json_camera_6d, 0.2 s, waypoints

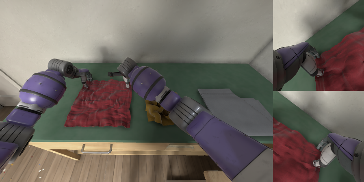R -53 -49 653, 0 65 76, 0 -76 65, 44, tips 14 17 124, 21 76 125, 4 76 125, -13 77 122. L -306 -50 654, 0 66 75, -1 75 -66, 44, tips 15 -17 124, 21 -76 125, 4 -76 125, -13 -77 122. Base. Head 0 49. Camera 605, 0 -66 -75
{"right": {"position": [-0.053, -0.049, 0.653], "rotation": [-1.000, -0.003, -0.003, 0.000, -0.756, 0.655], "gripper": 0.044, "thumb": [0.014, 0.017, 0.124], "index": [0.021, 0.076, 0.125], "middle": [0.004, 0.076, 0.125], "ring": [-0.013, 0.077, 0.122]}, "left": {"position": [-0.306, -0.050, 0.654], "rotation": [1.000, 0.008, -0.004, -0.009, 0.755, -0.656], "gripper": 0.044, "thumb": [0.015, -0.017, 0.124], "index": [0.021, -0.076, 0.125], "middle": [0.004, -0.076, 0.125], "ring": [-0.013, -0.077, 0.122]}, "base": [0.000, 0.000, 0.000], "head": [0.001, 0.851]}

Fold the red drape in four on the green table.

{"right": {"position": [-0.053, -0.045, 0.656], "rotation": [-1.000, -0.002, -0.004, -0.001, -0.754, 0.657], "gripper": 0.044, "thumb": [0.015, 0.017, 0.124], "index": [0.021, 0.076, 0.125], "middle": [0.004, 0.076, 0.125], "ring": [-0.013, 0.077, 0.122]}, "left": {"position": [-0.307, -0.047, 0.658], "rotation": [1.000, 0.009, -0.006, -0.011, 0.750, -0.662], "gripper": 0.045, "thumb": [0.015, -0.017, 0.124], "index": [0.021, -0.077, 0.125], "middle": [0.004, -0.077, 0.125], "ring": [-0.013, -0.077, 0.122]}, "base": [0.000, 0.000, 0.000], "head": [0.001, 0.851]}
